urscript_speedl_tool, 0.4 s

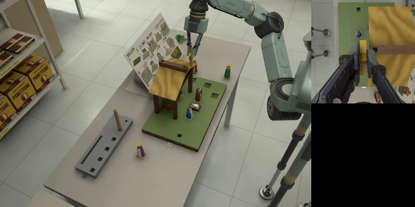R 102 771 978, -15 94 -32, -90 0 44, 9. Base. Camera 1142, -5 74 67, 100 7 0

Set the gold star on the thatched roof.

speedl(in_tool([0.009, 0.064, 0.004, 0.01, -0.02, 0.00]), a=5)
rq_move(255)
set_base([0.000, 0.000, 0.000])
